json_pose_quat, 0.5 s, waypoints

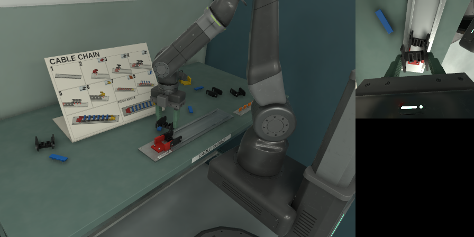R 349 164 93, -4 -1 -100, -93 -37 5, 56. Base. Camera -262 686 593, 63 -59 -52, -65 -76 8
{"arm": {"position": [0.349, 0.164, 0.093], "rotation": [0.017, 0.827, -0.562, -0.015], "gripper": 0.056}, "base": [0.000, 0.000, 0.000]}

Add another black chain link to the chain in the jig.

{"arm": {"position": [0.345, 0.101, 0.068], "rotation": [0.018, 0.741, -0.672, -0.018], "gripper": 0.046}}
